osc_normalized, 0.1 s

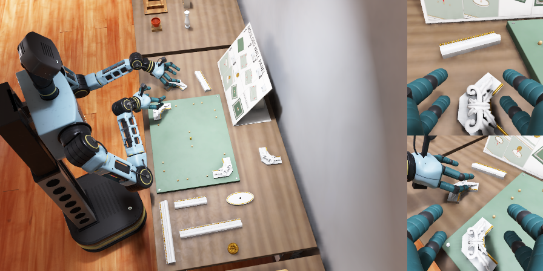R 450 28 148, 77 35 -54, 42 -91 1, 73, tips 19 -45 131, 19 45 131, -19 44 131, -19 -44 132. L 619 158 59, 74 -37 -56, -45 -89 0, 62, tips 19 39 131, 19 -39 131, -19 -39 131, -19 39 131. Base. Camera 134 -984 1486, 26 46 -85, 87 -49 1

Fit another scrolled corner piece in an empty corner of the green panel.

[0.000, 0.000, 0.000, 0.000, 0.000, 0.000, -0.30, 0.000, 0.000, 0.000, 0.000, 0.000, 0.000, 0.000, 0.000, 0.000, 0.000, 0.000, 0.000, 0.002, 0.000, -0.040, 0.000, 0.000, 0.000, -0.13, 0.000, 0.000, 0.000, 0.000, 0.000, 0.000, 0.000, 0.000, 0.000, 0.000, 0.000, 0.000, 0.000, 0.000, 0.000]
